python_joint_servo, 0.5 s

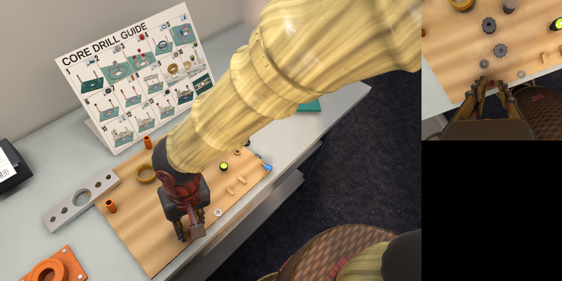R joints -22 -1 32 117 0 31 42, 401 152 41, 0 0 -100, -35 -94 0, 31. Torso joints 130. Camera 170 294 700, 46 -42 -78, -69 -72 -1
arm.servo_j([-0.387, -0.013, 0.566, 2.049, 0.000, 0.540, 0.741])
arm.gripper.move(0.031)
torso.move(0.130)

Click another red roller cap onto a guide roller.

arm.servo_j([-0.388, 0.027, 0.537, 2.073, -0.001, 0.502, 0.743])
arm.gripper.move(0.007)
